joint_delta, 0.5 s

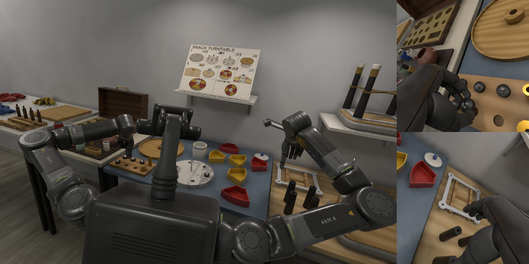R joints 145 69 -91 105 -101 97 -126, 539 -388 195, 0 0 -100, 92 -39 0, 96, tips 15 -12 123, 21 106 124, 4 106 125, -13 107 122, -28 104 102. L joints 135 63 -100 112 68 -90 78, 573 335 82, 0 0 -100, -85 -53 0, 19, tips 15 -28 124, 24 -62 125, 6 -62 125, -10 -40 58, -22 -40 53. Torso joints 79. Base. Camera -282 -138 594, 92 14 -37, 18 -98 8

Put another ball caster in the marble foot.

R499500500501500500501500t500500500 L490309529434538501535485t500483495i498509497m500507497r500499498l500499498 B500500500
